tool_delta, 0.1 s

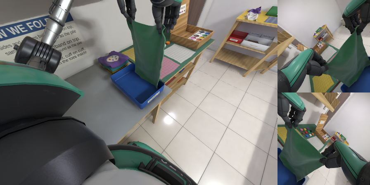R 81 153 424, 11 97 21, 47 -23 85, 0, tips 16 41 125, 23 52 126, 5 49 125, -13 47 122, -27 48 110. L -44 154 559, 21 97 10, -88 23 -42, 0, tips 18 -40 124, 21 -53 126, 5 -48 126, -12 -47 122, -28 -49 109. Base. Head 32 49. Camera 529, -4 80 59, 100 5 0

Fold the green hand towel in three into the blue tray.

R506482504500500500500t503532483i495477489m500491496r500500500l500500500 L505518504500500500500t501468483i498520491m499510494r500500500l500499500 B500500500
